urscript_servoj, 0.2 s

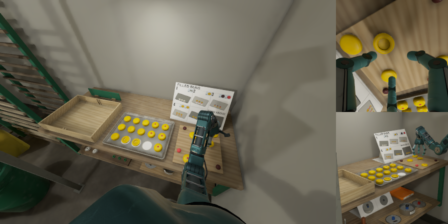R joints -28 32 95 -29 -97 -143, 535 182 880, -1 0 -100, -94 35 1, 73, tips 0 -45 152, 39 22 153, -38 22 153. Torso joints 620. Base. Head 47 45. Camera 85 60 1518, 48 52 -71, 74 -68 0
servoj([-0.4861, 0.5573, 1.6516, -0.4983, -1.6889, -2.4962])
rq_move(129)
set_thumb([0.000, -0.045, 0.152])
set_index([0.039, 0.022, 0.153])
set_middle([-0.038, 0.022, 0.153])
set_torso([0.620])
set_base([0.000, 0.000, 0.0000])
set_head([0.8281, 0.7866])

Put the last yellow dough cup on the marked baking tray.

servoj([-0.4280, 0.5736, 1.5697, -0.5018, -1.6228, -2.4626])
rq_move(130)
set_middle([-0.039, 0.022, 0.153])
set_base([0.000, 0.000, -0.0002])
